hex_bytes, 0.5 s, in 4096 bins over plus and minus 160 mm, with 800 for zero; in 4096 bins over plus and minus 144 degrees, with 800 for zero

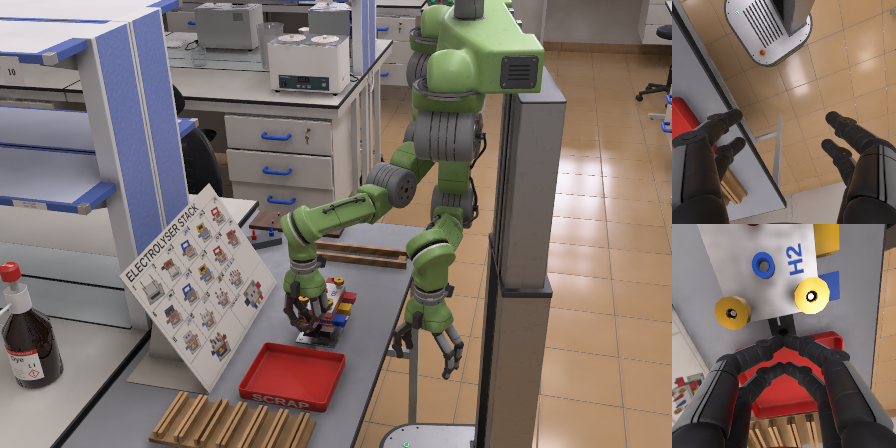R -101 985 1346, 0 100 0, 90 0 -44, 0, tips 18 -6 145, 18 6 146, -18 6 146, -18 -6 146. L 154 946 1161, 0 100 0, 79 0 -62, 93, tips 18 54 147, 18 -54 147, -18 -55 146, -18 55 147. Base. Camera 1076, -2 48 88, 100 4 0

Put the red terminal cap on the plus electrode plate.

7FE7FE7AB7FF7FB7FDFFF8027EB80880082380E80082480D8007E780D800800800800800800436800800800800800800800800800800800800800800800
